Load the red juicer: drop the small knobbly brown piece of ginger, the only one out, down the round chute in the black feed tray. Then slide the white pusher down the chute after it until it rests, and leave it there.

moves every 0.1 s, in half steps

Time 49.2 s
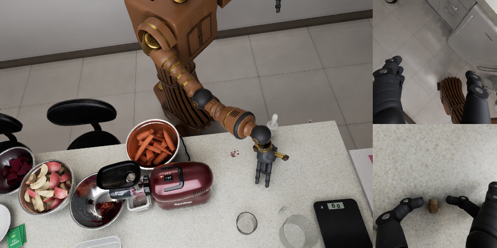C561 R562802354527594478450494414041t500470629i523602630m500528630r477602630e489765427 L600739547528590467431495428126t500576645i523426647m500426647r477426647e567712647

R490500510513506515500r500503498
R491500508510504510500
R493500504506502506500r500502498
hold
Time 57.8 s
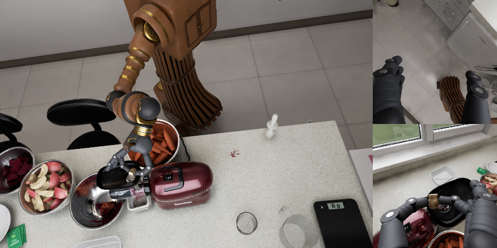C561 R428718322465558427408490537018t500479629i523577645m500514631r477578645e398736410 L600722547528590467431495428126t500576645i523426647m500426647r477426647e567694647

R456498504496522498500
R469498502496514498500
R480500502499508498500
R489500502500506500500
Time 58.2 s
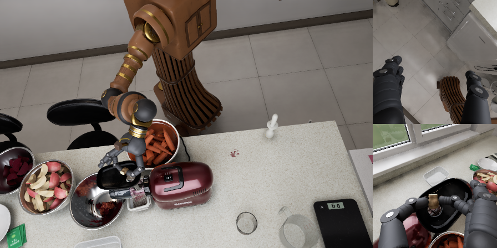C561 R421718323457557431413493549018t500479629i523577645m500514631r477578645e394733411 L600722547528590467431495428126t500576645i523426647m500426647r477426647e567694647

hold
L500500500
hold
hold
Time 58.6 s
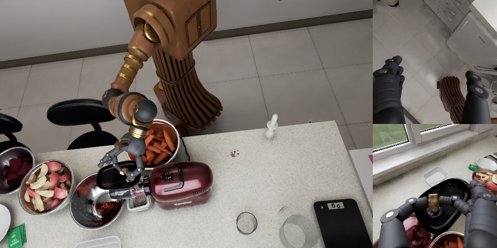C561 R421718323456557431413493549018t500479629i523577645m500514631r477578645e395734411 L600722547528590467431495428126t500576645i523426647m500426647r477426647e567695647

R501506502
R500514500
R499522498500498500500
R499524498
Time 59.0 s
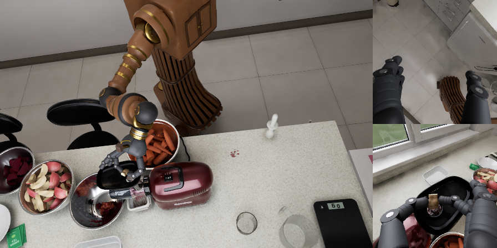C561 R421722323456557431413493549018t500479629i523577645m500514631r477578645e392732412 L600722547528590467431495428126t500576645i523426647m500426647r477426647e567695647

R498520501
R500516500
hold
hold
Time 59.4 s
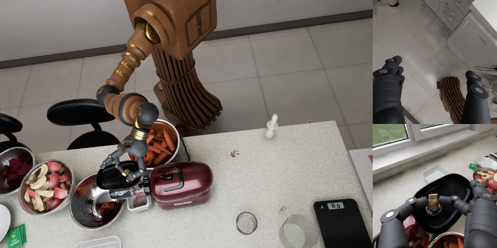C561 R421723324456557431413491549018t500479629i523577645m500514631r477582643e389731414 L600722548528590467431495428126t500576645i523426647m500426647r477426647e567695647

hold
hold
R499500498500500500500
hold
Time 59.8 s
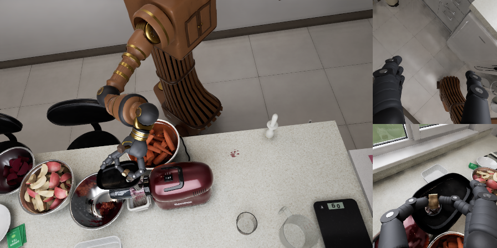C561 R420724324455557432413491549018t500479629i523577645m500514631r477582643e390731413 L600722547528590467431495428126t500576645i523426647m500426647r477426647e567695647

hold
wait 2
R500500500500500500500
hold
hold
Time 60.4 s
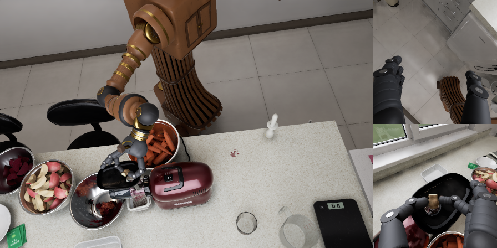C561 R420724324455557432414490549018t500479629i523577645m500514631r477582643e390731413 L600722547528590467431495428126t500576645i523426647m500426647r477426647e567695647

hold
Rt500503499m500491495r500497501
Rt500501500m500496498r500499501
Rt500499500m500501500r500501500
Rt500498500m500502500r500499500
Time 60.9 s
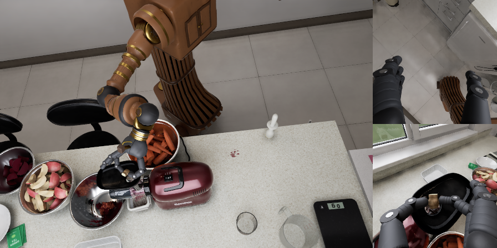C561 R420724324455557432414491549019t500478629i523577645m500515631r477583643e390731413 L600722547528590467431495428126t500576645i523426647m500426647r477426647e567695647

R499500498t500497500m500503500r500499500
Rt500496500m500504500
Rt500490500i500510495m500512500r500505497
Rt500493500i500516491r500512493
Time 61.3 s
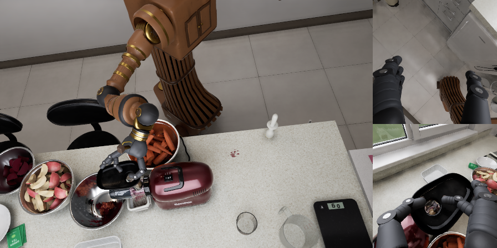C561 R420724324455557432413491549033t500472629i523582643m500523631r477585641e390731413 L600722547528590467431495428126t500576645i523426647m500426647r477426647e567695647

Ri500519488m500508499r500518488
Ri500513491
Ri500510492
Ri500506495r500503497
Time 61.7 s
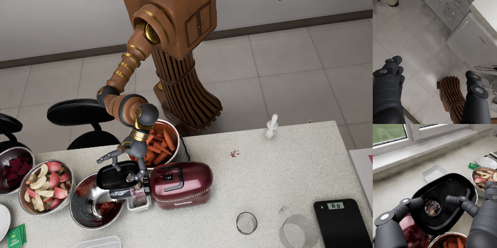C561 R420724324455557432413491549041t500469629i523598633m500528631r477601631e390731413 L600722547528590467431495428126t500576645i523426647m500426647r477426647e567695647

hold
Ri500502498
Rr500501499
Ri500501499
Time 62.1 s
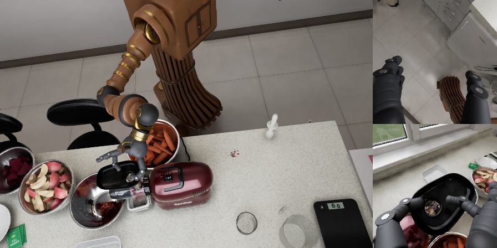C561 R420724324455557432413491549041t500469629i523602630m500528631r477602630e390731413 L600722547528590467431495428126t500576645i523426647m500426647r477426647e567695647

hold
hold
hold
hold
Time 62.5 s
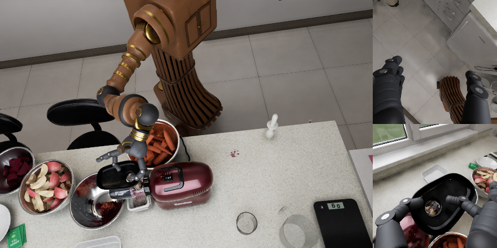C561 R420724324455557432413491549041t500469629i523602629m500528631r477602629e390731413 L600722547528590467431495428126t500576645i523426647m500426647r477426647e567695647

hold
hold
hold
hold
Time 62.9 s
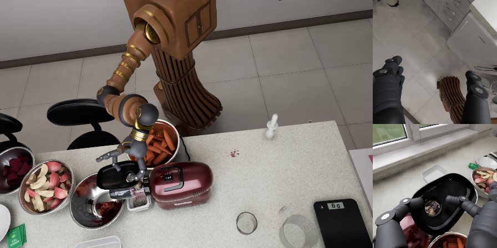C561 R420724324455557432413491549041t500469629i523602629m500528631r477602629e390731413 L600722547528590467431495428126t500576645i523426647m500426647r477426647e567695647

hold
hold
hold
hold
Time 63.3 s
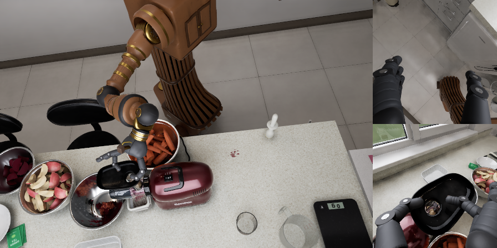C561 R420724324455557432413491549041t500469629i523602629m500528631r477602629e390731413 L600722547528590467431495428126t500576645i523426647m500426647r477426647e567695647

hold
R508486498498496497500
R520472495497494495500
R545468495498494497500
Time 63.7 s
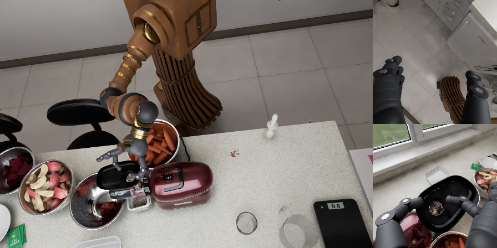C561 R423720323458557429412494547041t500469629i523602629m500528631r477602629e393733412 L600722547528590467431495428126t500576645i523426647m500426647r477426647e568695647

R570470494499492498500
R591476494497488499500
R599480496497488499500
R602486496497488499500
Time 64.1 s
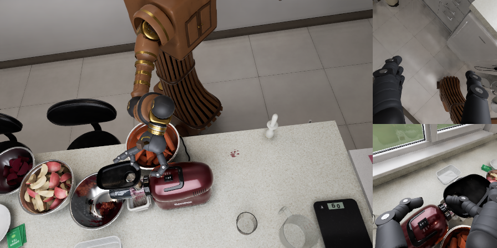C561 R441716321465558426408495540041t500469629i523602629m500528631r477602629e419744406 L600722547528590467431495428126t500576645i523426647m500426647r477426647e567695647

R602490496497486499500
R602492496496486500500
R603494498495486499500
R603500503496484498500
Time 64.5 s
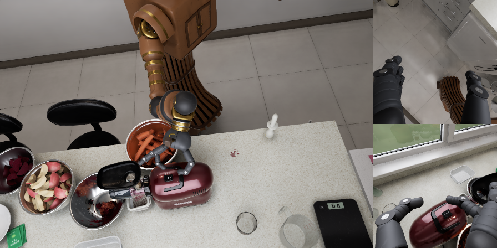C561 R464714321473556422405496530041t500469629i523602629m500528631r477602629e443747406 L600722547528590467431495428126t500576645i523426647m500426647r477426647e567695647

R601504511498480497500
R599508519496478498500
R595514528497476499500
R593518536499474498500
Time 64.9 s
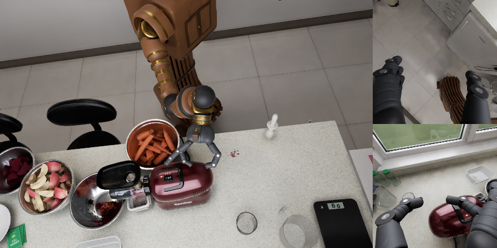C561 R489716325489555417401498512041t500469629i523602629m500528631r477602629e457751411 L600722547528590467431495428126t500576645i523426647m500426647r477426647e567695647

R588522544498472497500
R583526551496472498500
R577528557496470498500
R573530562499468498500
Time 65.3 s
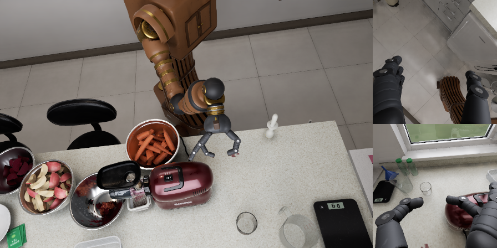C561 R508722337508553416401500490041t500469629i523602629m500528631r477602629e464759417 L600722547528590467431495428126t500576645i523426647m500426647r477426647e567695647

R569534567499468498500
R563538570499468498500
R560538572499468498500
R555538575499468498500
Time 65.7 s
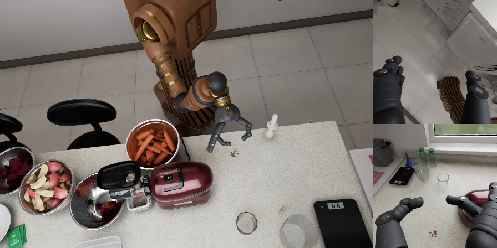C561 R521729351526552419405500469041t500469629i523602629m500528631r477602629e466770426 L600722547528590467431495428126t500576645i523426647m500426647r477426647e567695647

R552540578499468498500
R551542577499468498500
R551542577499466498500
R551542577499466498500
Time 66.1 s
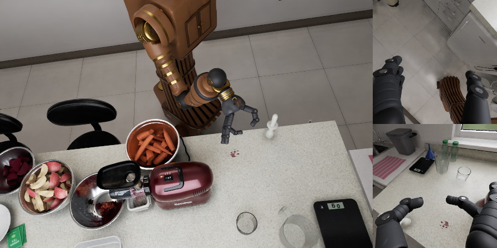C561 R534740370549551429417500444041t500469629i523602629m500528631r477602629e467780437 L600722547528590467431495428126t500576645i523426647m500426647r477426647e567695647

R551542577499468498500
R553542576499468498500
R554544573499468498500
R553544568499470498500
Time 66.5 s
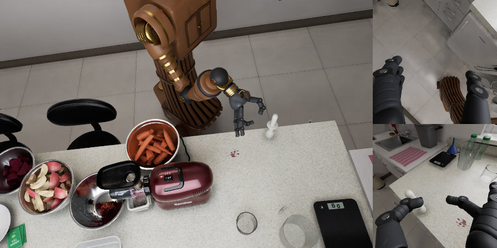C561 R546750387564550442433500426041t500469629i523602629m500528631r477602629e469789451 L600722547528590467431495428126t500576645i523426647m500426647r477426647e567695647

R549540562499472498500
R544536548499476498500
R540530533499482498500
R531522517499488498500
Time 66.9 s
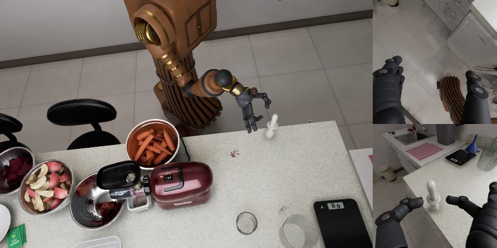C561 R555756396573548452445500417041t500469629i523602629m500528631r477602629e472793463 L600722547528590467431495428126t500576645i523426647m500426647r477426647e567695647

R521516504
R511508498500498500500
hold
hold
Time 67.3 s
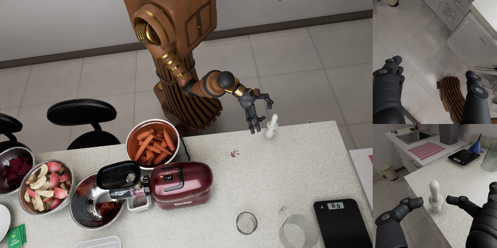C561 R558758397574548453447500415041t500469629i523602629m500528631r477602629e472793464 L600722547528590467431495428126t500576645i523426647m500426647r477426647e567695647

hold
hold
hold
hold
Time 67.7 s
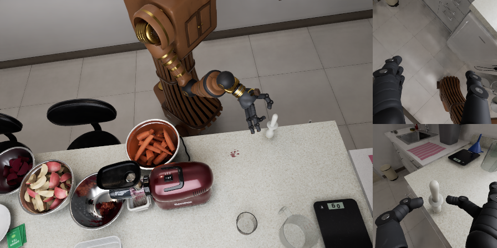C561 R558758397574548453447500415041t500469629i523602629m500528631r477602629e472793464 L600722547528590467431495428126t500576645i523426647m500426647r477426647e568695647

hold
R507508496
R513516490501500502500
R522522485502502503500
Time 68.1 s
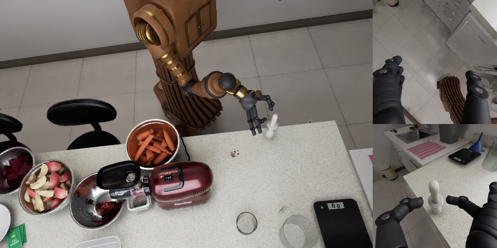C561 R560761395574549454447500415041t500469629i523602629m500528631r477602629e472793464 L600722547528590467431495428126t500576645i523426647m500426647r477426647e568695647

R528524481
R528522481
R523516484
R515510489
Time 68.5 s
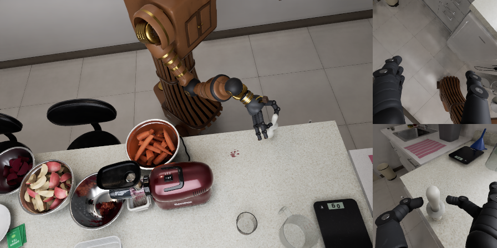C561 R566765391573550453446500416041t500469629i523602629m500528631r477602629e475791463 L600722547528590467431495428126t500576645i523426647m500426647r477426647e568695647

R509506495500500500500
R503504498
hold
hold
